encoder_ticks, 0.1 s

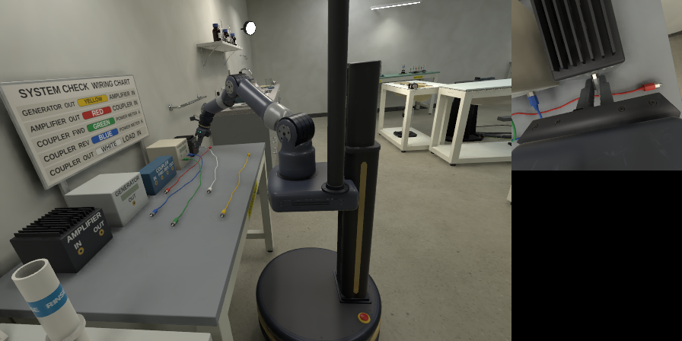R joints 44 68 38 22 55 -54, 623 -445 53, 45 0 -89, 0 -100 0, 13. Torso joints 479. Base. Camera 80 922 444, 15 -91 -38, -99 -11 -10
2547,2823,2485,2297,2679,1438,13,479,0,0,2048

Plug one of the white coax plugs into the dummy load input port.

2547,2823,2485,2297,2680,1438,28,479,0,0,2048
